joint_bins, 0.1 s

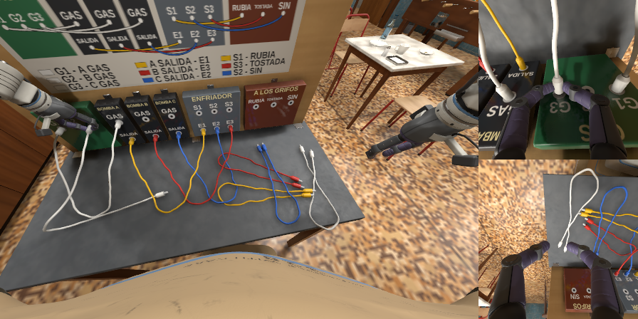R joints 141 61 -122 128 -79 16 53, 343 -366 241, 20 3 -98, -17 99 0, 27, tips 0 -22 146, 0 22 146. L joints 104 56 -106 61 -69 5 13, 516 537 171, 35 4 -94, -11 99 0, 9, tips 0 14 145, 0 -12 145. Torso joints 527. Base. Head 0 54. Camera 90 0 567, 59 0 -81, 0 -100 0

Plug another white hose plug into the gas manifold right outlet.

128 128 128 128 128 128 128 55 128 128 128 128 128 128 127 125 127 123 129 130 126 0 128 128 128 128 128 128 128 128 128 128 128 128
